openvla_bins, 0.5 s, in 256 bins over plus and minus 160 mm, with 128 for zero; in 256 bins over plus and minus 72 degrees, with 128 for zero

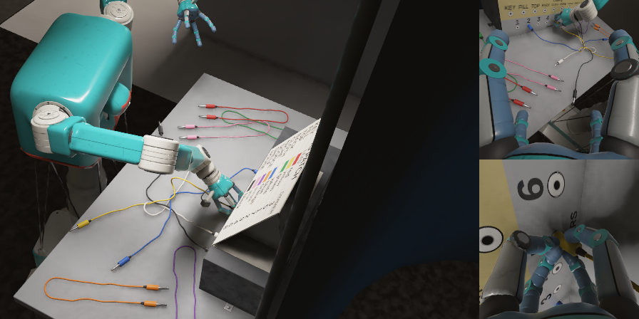R -8 153 1821, 57 72 38, -21 -32 92, 10, tips 0 -8 118, 18 0 122, 0 15 121, -3 0 116. L -160 -435 1990, 21 94 -27, -21 -22 -95, 126, tips 0 73 123, 73 0 123, 0 -73 123, -73 0 123. Base. Camera 1513, 13 -66 -74

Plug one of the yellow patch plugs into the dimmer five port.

95 95 111 128 128 128 85 128 116 132 146 128 135 128 146 135 113 128 133 128 128 128 128 128 128 255 128 128 128 128 128 128 128 128 128 128 128 128 128 128 128
